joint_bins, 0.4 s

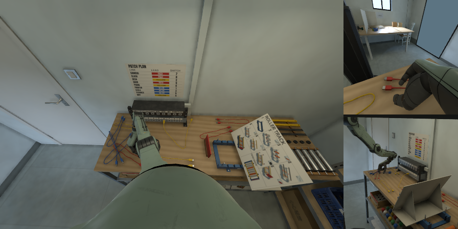R joints -26 39 36 24 -109 -97, 456 254 73, -29 -40 -87, -71 70 -8, 17, tips 19 31 148, 20 82 150, 8 52 89, -13 49 80. Torso joints 824. Base. Head 2 51. Camera 106 4 948, 63 3 -78, 4 -100 0

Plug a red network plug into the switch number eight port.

124 129 125 129 120 101 37 128 128 128 128 128 128 128 128 128 128 128 128 128 128 128 128 128 128
